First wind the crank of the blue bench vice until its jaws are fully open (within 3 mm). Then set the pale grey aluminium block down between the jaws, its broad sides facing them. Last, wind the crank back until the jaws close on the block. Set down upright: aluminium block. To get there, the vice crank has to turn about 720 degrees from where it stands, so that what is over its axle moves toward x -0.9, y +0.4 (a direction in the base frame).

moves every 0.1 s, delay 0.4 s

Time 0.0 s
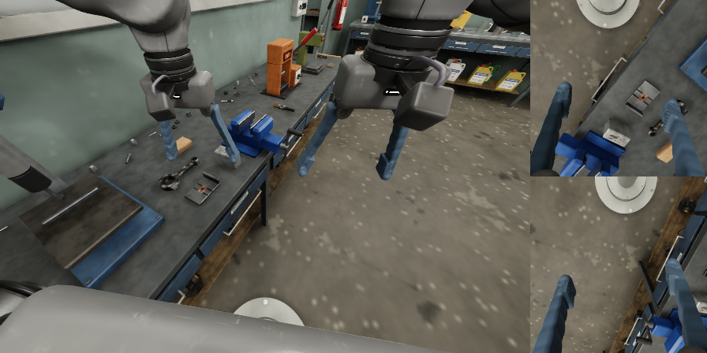C548 R534558304500600500400500505124e614517295 L466568325500600500400500505124e400479281 E508549

hold
E510495
E534481
E568463
E600445
E622433
E627430
E615436
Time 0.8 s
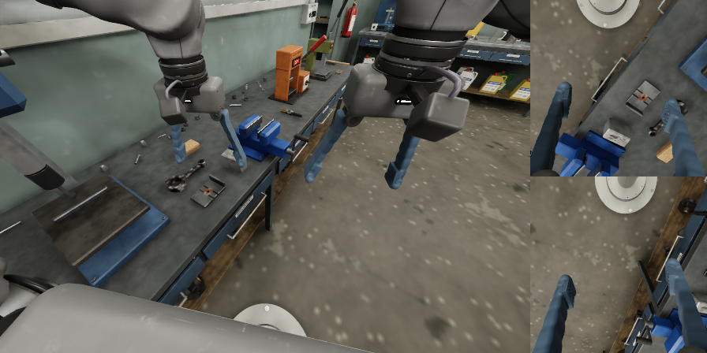C546 R539559301500600500401500512124e618518286 L473569327500600500401500512124e404480287 E512546

E588452
hold
hold
hold
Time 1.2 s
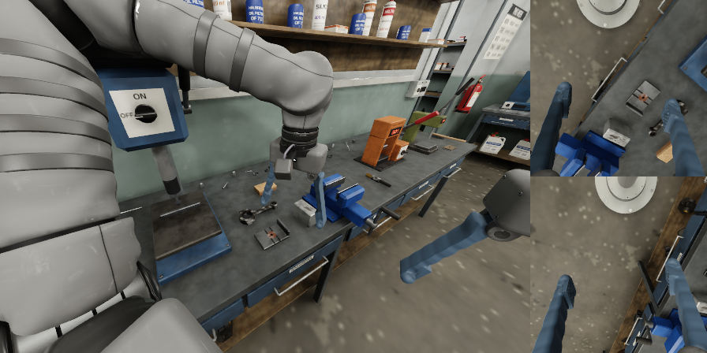C530 R568565272500600500419500558124e630524221 L522575326500600500419500558124e442485325 E541531

hold
hold
hold
hold
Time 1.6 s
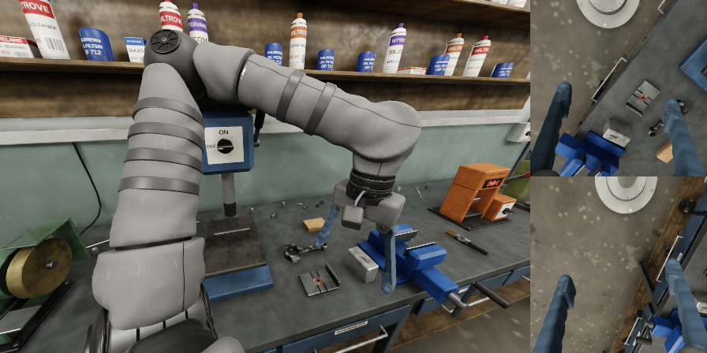C523 R576567254500600500435500576124e624526190 L544578318500600500435500576124e466488335 E554523

E496501
E476510
E446524
E416537
E403543
E411539
E440526
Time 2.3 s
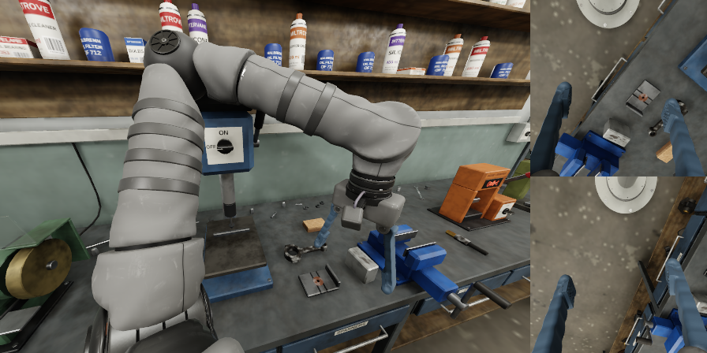C524 R575567257500600500431500573124e626526196 L540577319500600500431500573124e462488333 E552524

hold
hold
hold
hold
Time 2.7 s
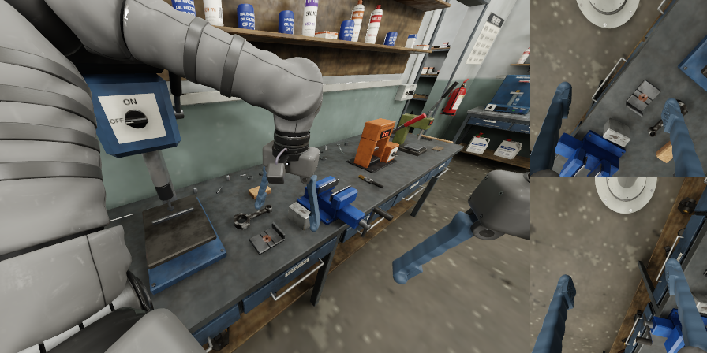C534 R559563284500600500409500542124e629522245 L504574329500600500409500542124e425484312 E530534

hold
hold
hold
L500497501501500499500
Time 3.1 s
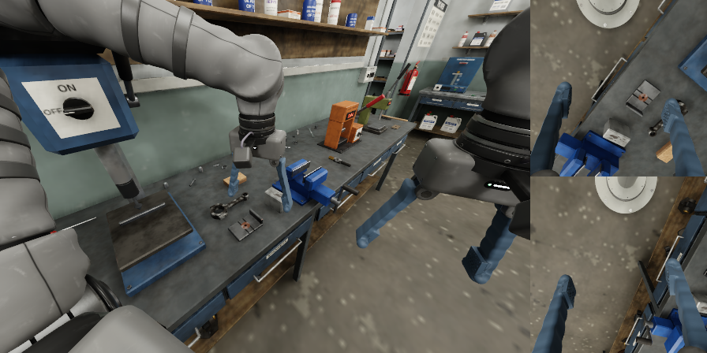C535 R555563288500600500407500536124e628522255 L497573329500600500407500536124e420483307 E526535

L500487503504500498500
L501473507509500495500
L501457509514500493500
L500444510518500491500
L497436508521501489500
L496434505521501489500
L494438501520501490500e470499456
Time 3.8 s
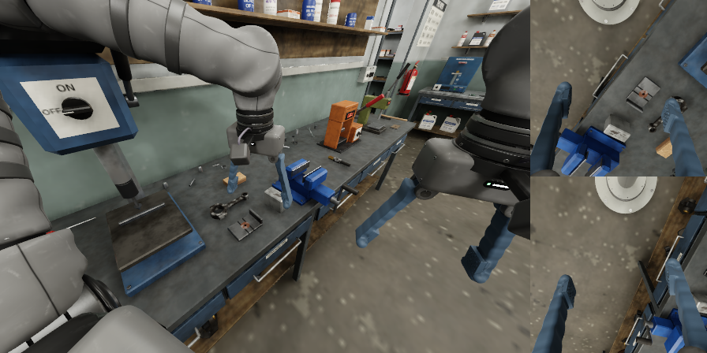C535 R555563288500600500407500536124e628522255 L497570330502600504407501536124e418483305 E526535

L495449499516500492500e477500462
L496465498512500494500
L498481499
hold
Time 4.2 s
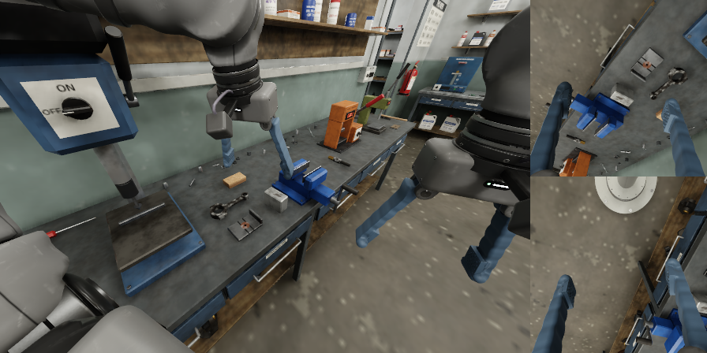C535 R555563288500600500407500536124e628522255 L496547333515595528407504537124e405481288 E526535

hold
hold
hold
R505507510501505505460
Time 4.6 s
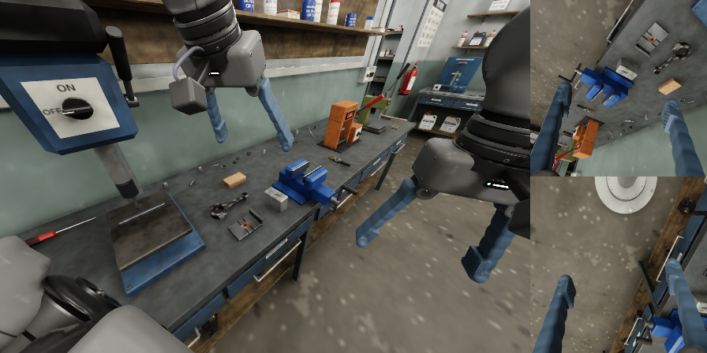C535 R555563288500600500407500536124e628522255 L495536332521589540407505538124e401481282 E526535

R509515521502510511460
R516525534503516518460 L500500500
R519533543503520522500
R520538548504522525460
R520541549504522526460
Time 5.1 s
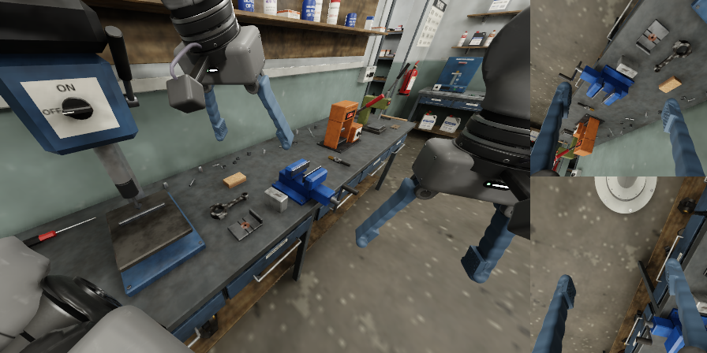C535 R555563289499600500407499537124e628523255 L495536332522589540407505538124e401481281 E526535

R520542549504522527460
R520543549503521527460
R519544549503521527460
R519544549502521528463
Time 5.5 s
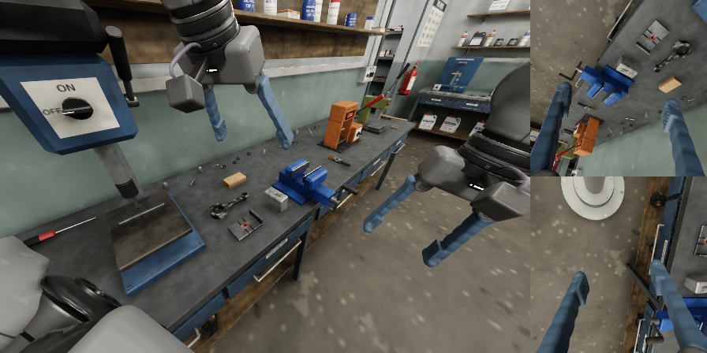C535 R561574303473596507422474556083e639546248 L495536332522589540408505538124e401481281 E526535

R518544549502521528500
R518543550501521529500
R518542551501521529500
R518541552501521530500e483559493
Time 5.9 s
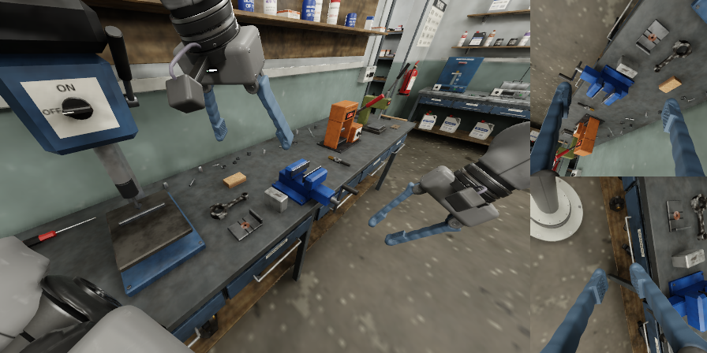C535 R568588320448583519449452571008e642567240 L495536332522589540408505538124e401481281 E526535

R518540553500521530500
R518538555500521530500
R519535556499522530500
R519532557499522529500
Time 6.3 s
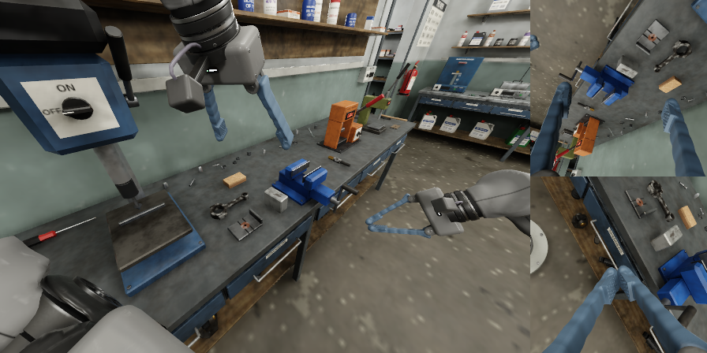C535 R573601334432566531480442579000e641581237 L495536332522589540408505538124e401481281 E526535

R519529559499523529500
R519525561500523529500
R520519564500524529500
R520513564500524528500
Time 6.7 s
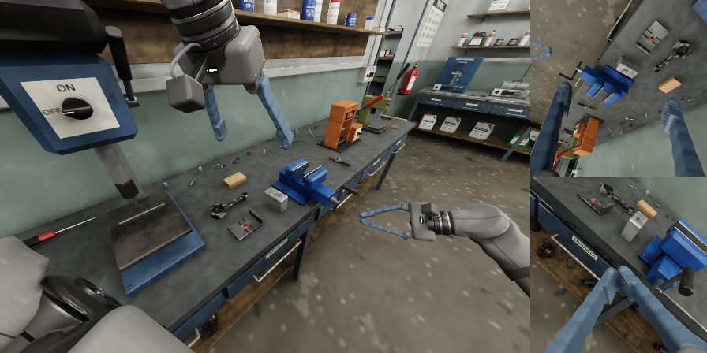C535 R580615354422538550523443579000e631602239 L495536332521589540407505538124e401481281 E526535

R518507558499522524500
R514502548499518520500
R509499532500512513500
hold
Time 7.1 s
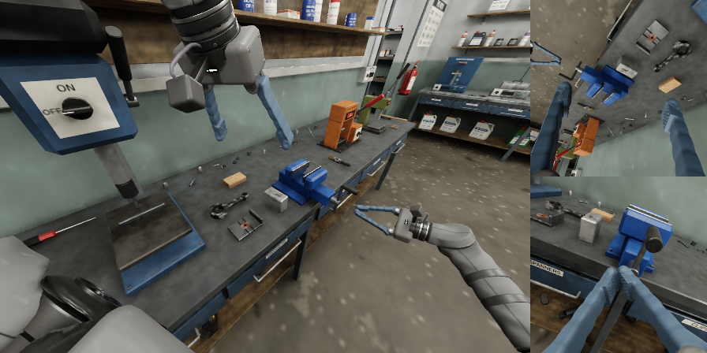C535 R586622371427517566555456571000e621612245 L495536332521589540407505538124e401481281 E526535

hold
hold
hold
hold
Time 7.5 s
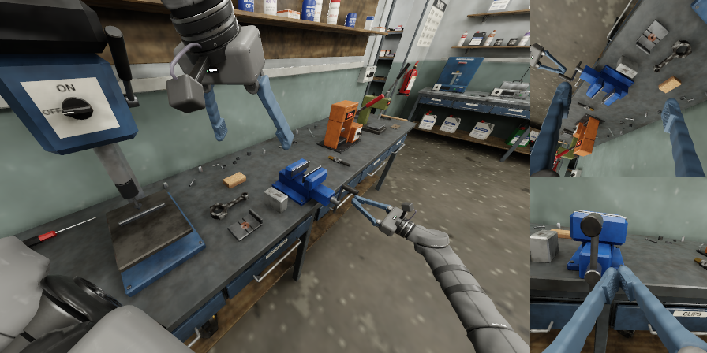C535 R591625387440501580577473558000e610616254 L495536332521589540407505538124e401481281 E526535

hold
R499499501
hold
hold
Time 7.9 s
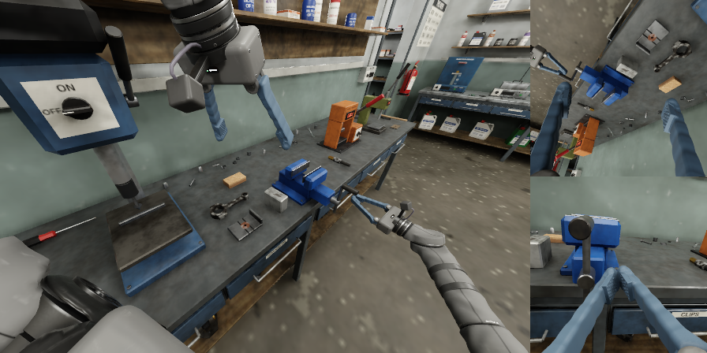C535 R591624389442500582579474556000e608617255 L495536332521589540407505538124e401481281 E526535

R500499500
hold
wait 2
R490498507
R481495515
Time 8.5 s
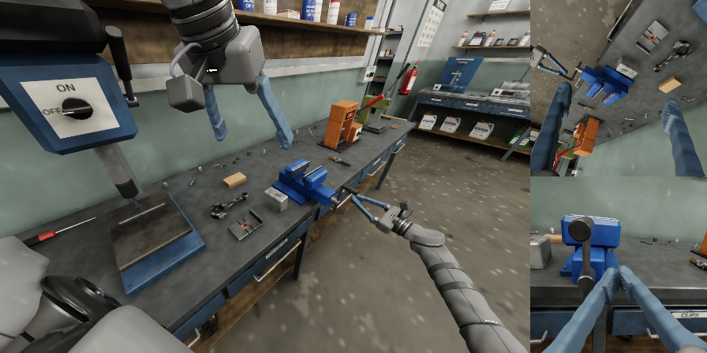C535 R591624389442500582579474556000e608617255 L495536332521589540407505538124e401481281 E526535

R472493521
R471492521
R475492513
R479491502
R478489488
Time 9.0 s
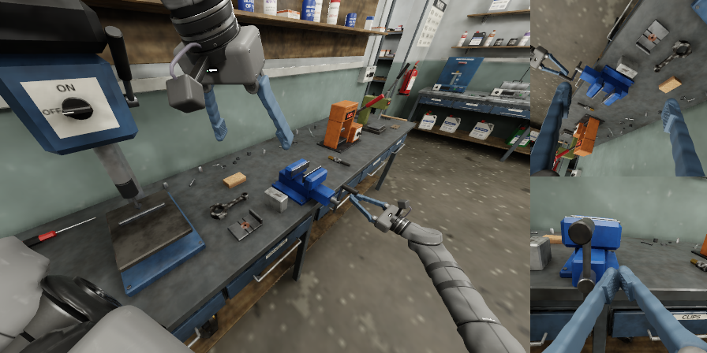C535 R589623391442500582579474556000e607616257 L495536332521589540407505538124e401481281 E526535

R473491477
R463502467
R458518463
R463539468
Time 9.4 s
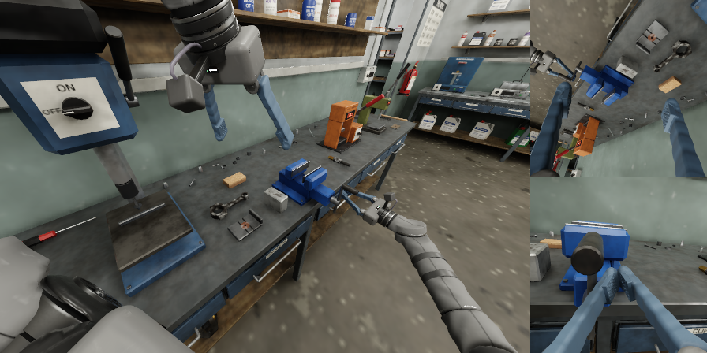C535 R580620396442500582579474556000e604616260 L495536332521589540407505538124e401481281 E526535

R477555480
R499562498
R514560513
R532548526
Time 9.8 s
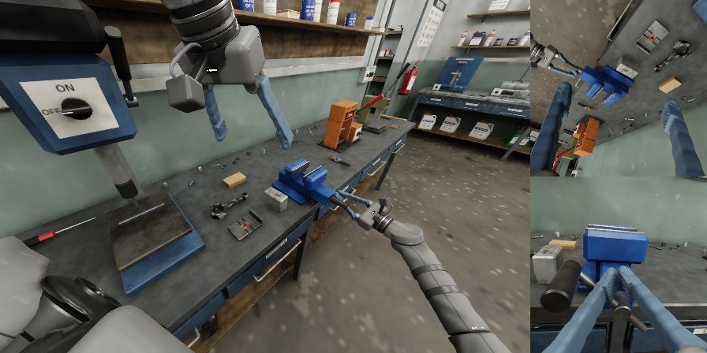C535 R569622386442500582579473555000e605625248 L495536332521589540407505538124e401481281 E526535

R544526537
R545496539
R543471536
R530449525
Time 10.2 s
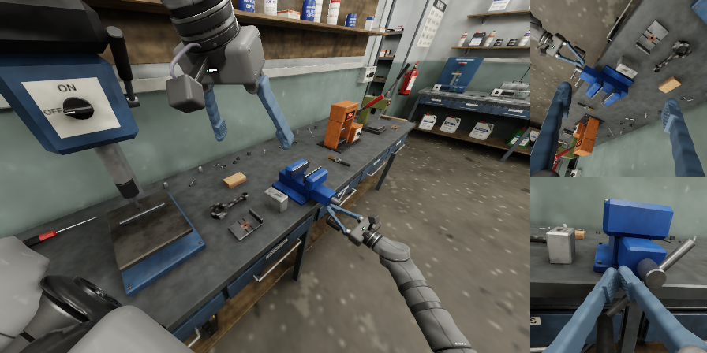C535 R569640386442500581578473556000e596627253 L495536332521589540407505538124e401481281 E526535

R515436511
R494437493
R477444477
R460460463e518527451
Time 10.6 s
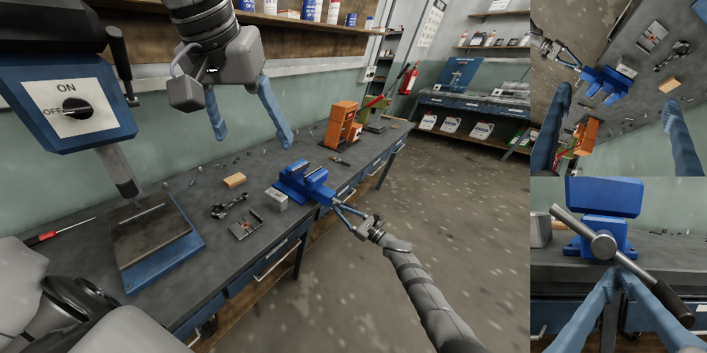C535 R582639396442500581578474556000e597614268 L495536332521589540407505538124e401481281 E526535

R450486456
R453518459
R460541467
R480557483
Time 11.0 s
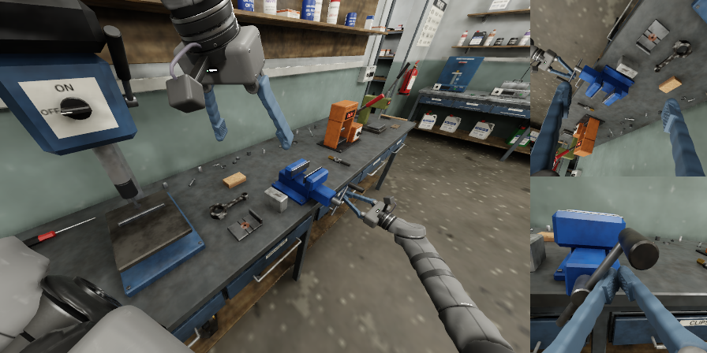C535 R581621394443501582579473555000e606618256 L495536332521589540407505538124e401481281 E526535

R500563500
R518559516
R536548529
R546519538
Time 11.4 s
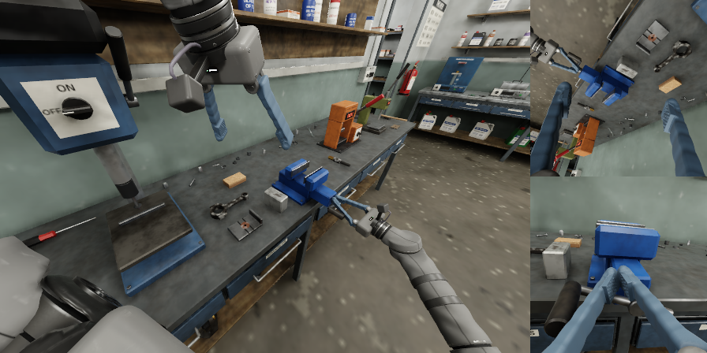C535 R569624383443500582579473555000e605625247 L495536332522589540407505538124e401481281 E526535

R546491540
R539464533
R527446523
R511443508
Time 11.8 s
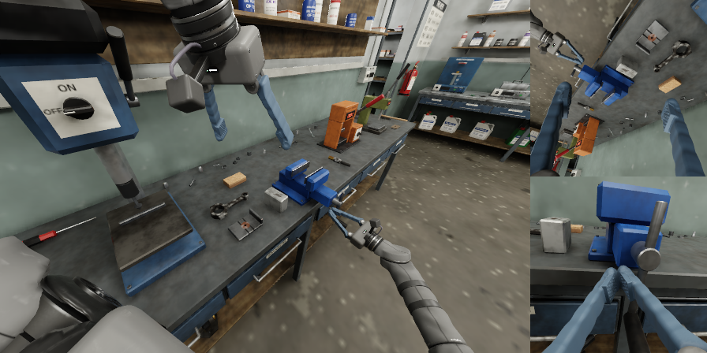C535 R572642386442499581578473556000e597627252 L495536332521589540407505538124e401481281 E526535

R499450497
R494464494
hold
R494490497
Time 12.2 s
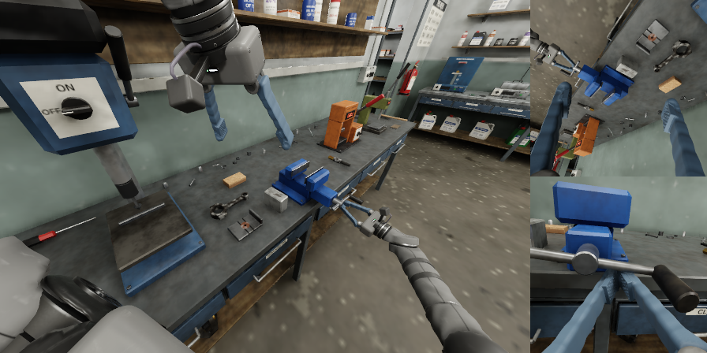C535 R584636396442500581579474556000e598614266 L495536332521589540407505538124e401481281 E526535

hold
hold
hold
hold
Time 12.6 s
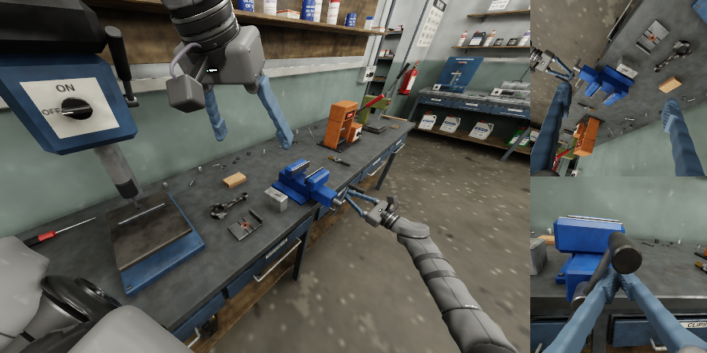C535 R584623396443500582579473555000e604615261 L495536332521589540407505538124e401481281 E526535

R503504498
R510509495
R520513487
R526514479498500501500
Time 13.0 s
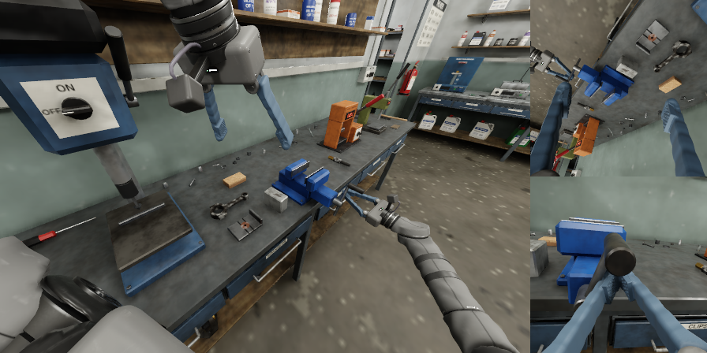C535 R584622395442500582579473556000e604615261 L495536332521589540407505538124e401481281 E526535

R518509468494498504500
R503503460489495508500
R484498455485492509500
R468495454482490507500
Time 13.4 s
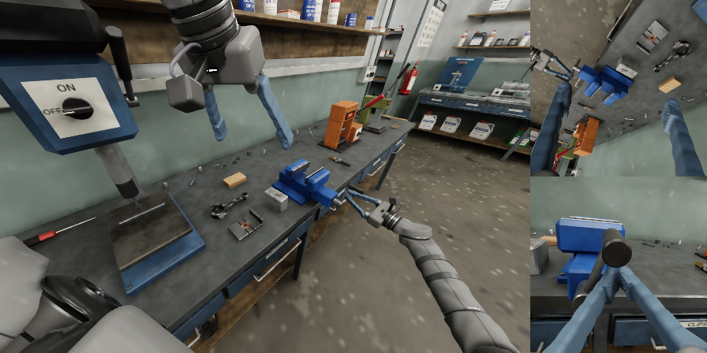C535 R588625393442500582579474556000e606616258 L495536332521589540407505538124e401481281 E526535

R452492460482489502500
R442490467483489496540e524484485
R435489477484490490540
R433489485486491485540
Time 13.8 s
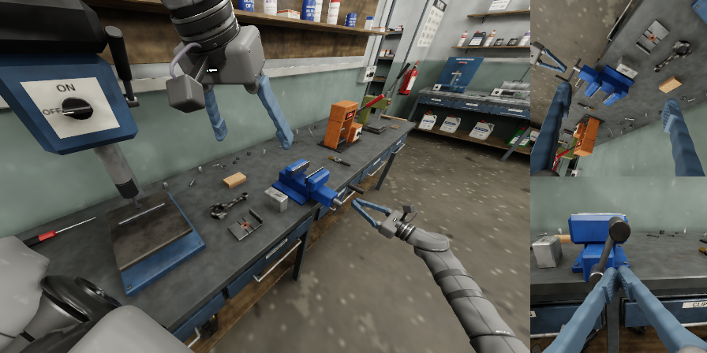C535 R589626382439504579578485561000e612618249 L495536332522589540408505538124e401481281 E526535

R433490494487494482540
R433491500488495480540
R434492507488497479540
R435494513487499479532e483457559
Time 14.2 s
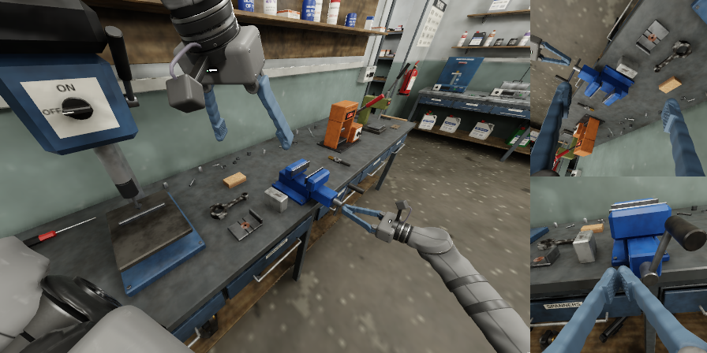C535 R569622370430523568569496572011e622611243 L495536332521589540407505538124e401481281 E526535

R437496520487501481500
R440498527486503483500
R444502536484504486500
R450505542484505489500
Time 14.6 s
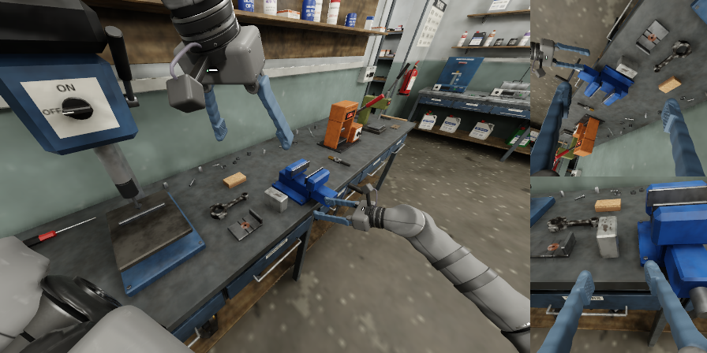C535 R550620370434544561564492576080e624600253 L495536332521589540407505538124e401481281 E526535

R462509543485505493500
R474510538487505496500
R486508526
R493504513496502499500
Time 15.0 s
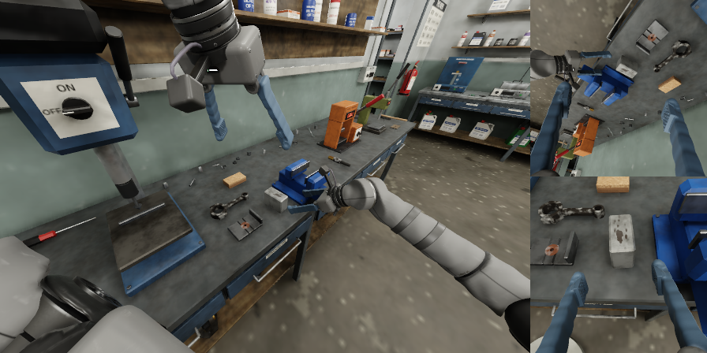C535 R529619378445565553564492576090e612587275 L495536332521589540407505537124e401481281 E526535

hold
hold
hold
hold
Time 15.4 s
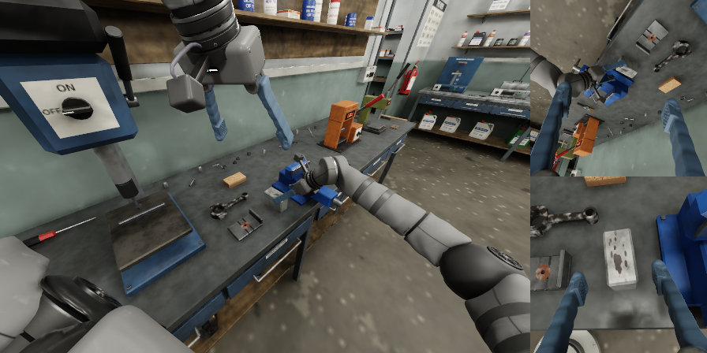C535 R519622391452576544567500574090e592578290 L495536332521589540407505537124e401481281 E526535

hold
R501501500
R501502500
hold
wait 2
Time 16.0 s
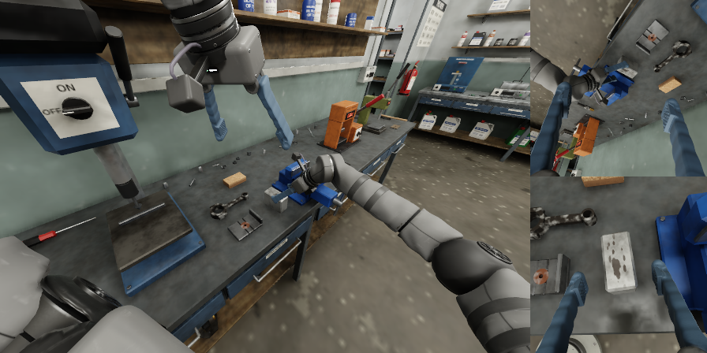C535 R518622392453577544568500573090e590578291 L495536332521589540407505538124e401481281 E526535

hold
R493511506
R486523512
R478535518
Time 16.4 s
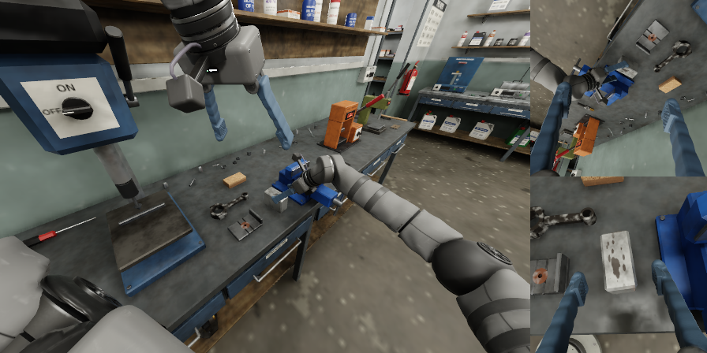C535 R519623392453577544568500573090e590578291 L495536332521589540407505538124e401481281 E526535

R476538521
R479534519
R485525514
R491514508
hold
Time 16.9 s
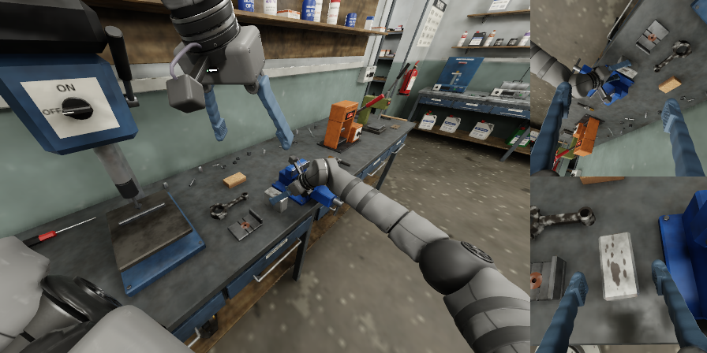C535 R515629395453577543568500574090e584580292 L495536332521589540407505538124e401481281 E526535

R499502502
hold
hold
R500500500500501500460
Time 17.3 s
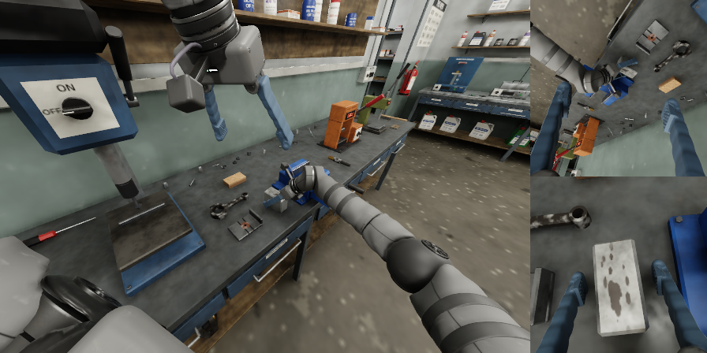C535 R509638400453577543568500574090e572583295 L495536332521589540407505538124e401481281 E526535

R500500500500501500460
R500500500500500500460
hold
hold
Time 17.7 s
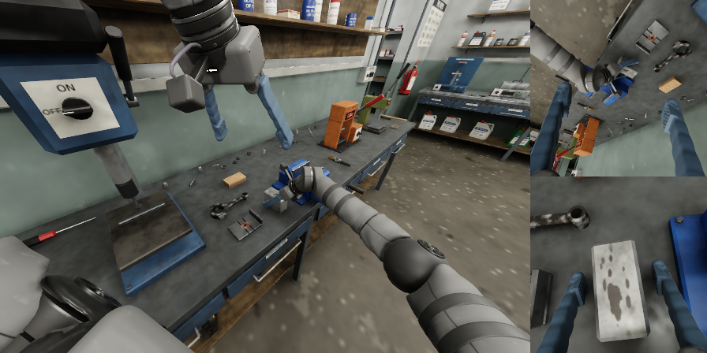C535 R509639401453577544568500573090e571583295 L495536332521589540407505538124e401481281 E526535

R500500500500500500460
R500500500500500500460
R500500500500500500460
R500500500500500500460
